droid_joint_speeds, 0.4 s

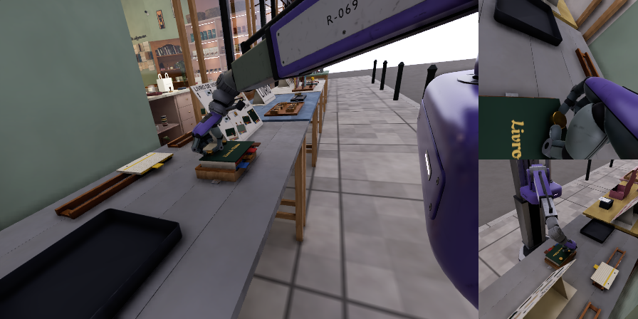R joints 24 78 151 37 -78 -96, 649 -150 861, 0 -2 -100, 44 90 -1, 3, tips 18 30 104, 18 64 104, 7 33 70, -8 29 65, -17 31 56. Torso joints 700. Base. Camera 176 306 1107, 57 -73 -39, -81 -57 -12

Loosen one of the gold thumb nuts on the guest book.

[-0.19, 0.06, 0.190, -0.52, -1.07, -1.59, 1.00, 0.000, 0.000, 0.000, 0.000, 0.000, 0.000, 0.000, 0.000, 0.000, 0.000, 0.000, 0.000, 0.000, 0.000, 0.000, 0.000, 0.000, 0.000, 0.000]
